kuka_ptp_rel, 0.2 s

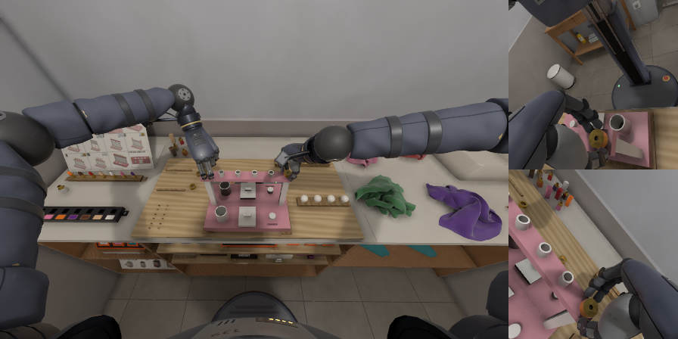R joints 114 43 -120 125 60 -54 75, 489 -108 1042, 0 0 -100, 94 34 0, 28, tips 16 25 124, 24 68 125, 6 68 125, -10 40 60, -21 40 54. L joints 98 35 -104 80 133 -92 -106, 492 162 1044, 1 1 -100, 84 54 1, 27, tips 15 -25 124, 24 -66 125, 7 -68 125, -10 -42 56, -22 -42 51. Torso joints 746. Base. Head 0 48. Camera 129 1 1456, 67 0 -74, 0 -100 0

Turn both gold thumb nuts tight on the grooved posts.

R: PTP_REL {A1 0.58, A2 1.96, A3 -1.36, A4 -2.02, A5 5.94, A6 7.81, A7 -15.79}
R: GRIP(28.2)
R: SET_thumb({thumb_x -1.0, thumb_y -0.1, thumb_z 0.3})
R: SET_ring({ring_x -0.5, ring_y 0.4, ring_z 1.4})
L: PTP_REL {A1 0.39, A2 1.50, A3 -0.55, A4 1.26, A5 0.65, A6 3.42, A7 4.43}
L: GRIP(27.7)
L: SET_index({index_x 0.0, index_y -1.6, index_z 0.1})
L: SET_ring({ring_x 0.1, ring_y 1.6, ring_z 3.0})
L: SET_little({little_x 0.1, little_y 1.3, little_z 2.8})
